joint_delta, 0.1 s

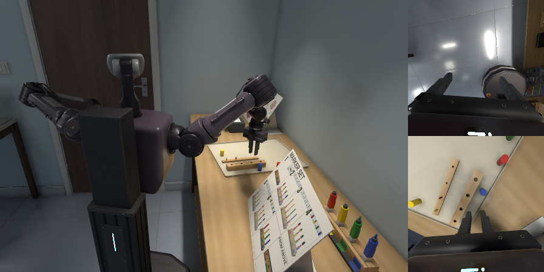R joints -4 132 -10 109 -61 34 -31, 390 -470 119, 0 -1 -100, -55 -84 1, 21. L joints -34 116 18 114 -64 12 128, 404 381 3, 0 0 -100, 0 -100 0, 110. Torso joints 580. Base. Camera -757 -399 706, 90 14 -41, 17 -99 2

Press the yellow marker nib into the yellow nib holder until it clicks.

R430505599517509493583500 L500499500500500500499500 B500500500
